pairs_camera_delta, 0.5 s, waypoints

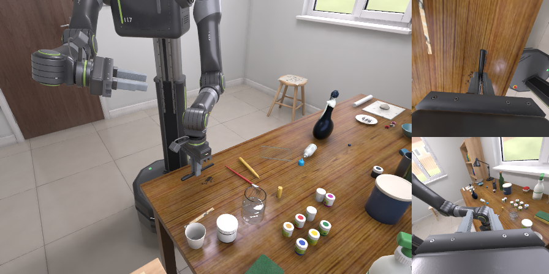R -167 -145 648, 92 7 38, 23 69 -69, 36. L -35 121 876, -1 85 53, -63 -42 65, 9. Camera 626, 0 -84 -54

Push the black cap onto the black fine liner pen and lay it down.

R: position x=+0 y=-1 z=+0 | L: position x=+1 y=+31 z=+19 rotation rx=+0.6 ry=+0.5 rz=-0.8 grip=-9
